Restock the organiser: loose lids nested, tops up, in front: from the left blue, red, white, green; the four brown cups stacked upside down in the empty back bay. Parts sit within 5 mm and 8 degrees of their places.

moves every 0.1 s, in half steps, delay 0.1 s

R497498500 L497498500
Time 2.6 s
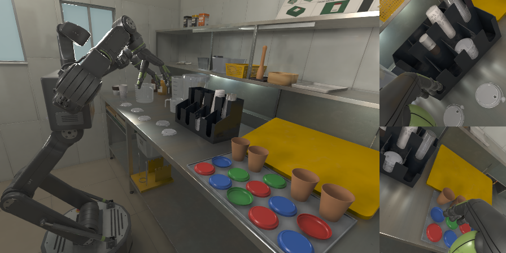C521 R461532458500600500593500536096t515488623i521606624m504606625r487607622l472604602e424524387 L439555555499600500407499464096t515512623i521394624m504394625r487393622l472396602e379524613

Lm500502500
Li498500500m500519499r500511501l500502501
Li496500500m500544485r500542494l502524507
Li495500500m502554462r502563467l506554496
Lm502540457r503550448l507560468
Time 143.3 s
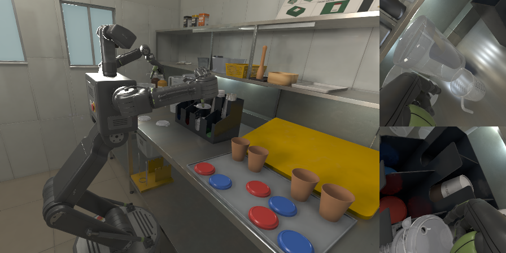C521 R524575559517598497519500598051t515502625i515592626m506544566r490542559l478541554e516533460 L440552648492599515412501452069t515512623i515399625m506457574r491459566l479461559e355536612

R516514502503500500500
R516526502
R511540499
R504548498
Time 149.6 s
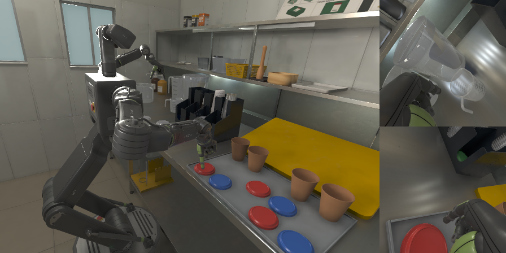C521 R522614449516599497524499597056t515499625i515595626m506544575r490540567l479539560e462555371 L440552648492599515412501452069t515512623i515399625m506457574r491459566l479461559e355536612

hold
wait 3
R499500502
hold
hold
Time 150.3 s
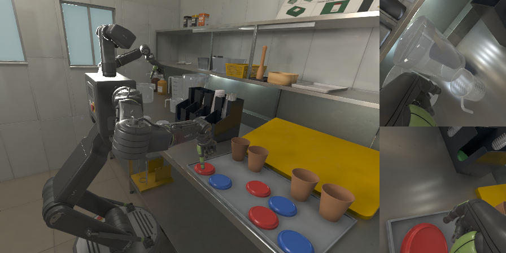C521 R522614449516599497524499597056t515499625i515595626m506544575r490540567l479539560e462555371 L440552648492599515412501452069t515512623i515399625m506457574r491459566l479461559e355536612

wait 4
R502502497
R504506495
R504508495
R504508495
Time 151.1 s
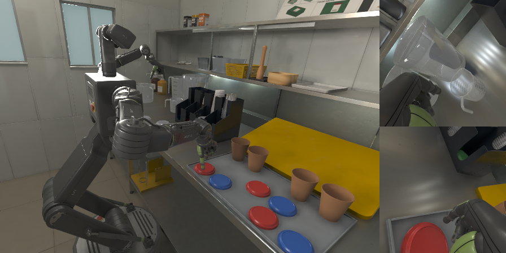C521 R523615448516599497524499597056t515499625i515595626m506544575r490540567l479539560e462555371 L440552648492599515412501452069t515512623i515399625m506457574r491459566l479461559e355536612

R505508494498500499500
R505508494
R502508497
R500508500
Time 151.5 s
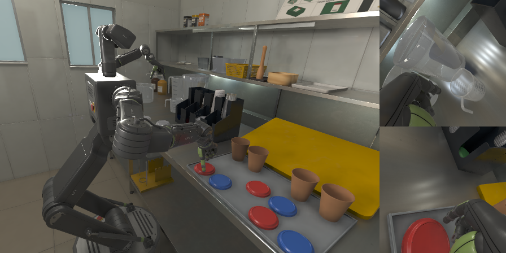C521 R524617447517598496524500597056t515499625i515595626m506544575r490540567l479539560e462554371 L440552648492599515412501452069t515512623i515399625m506457574r491459566l479461559e355536612

R498510499
R498510499
R500508500
R500508500
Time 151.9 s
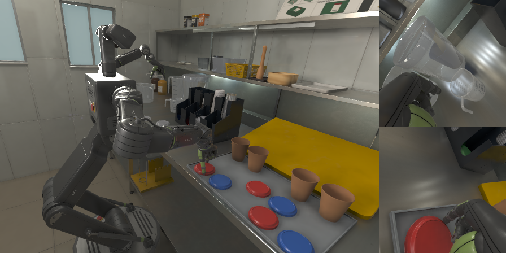C521 R524619447517598496524500597056t515498625i515595626m506544575r490540567l479539560e463554371 L440552648492599515412501452069t515512623i515399625m506457574r491459566l479461559e355536612

R500498500
Rt500501500
hold
hold
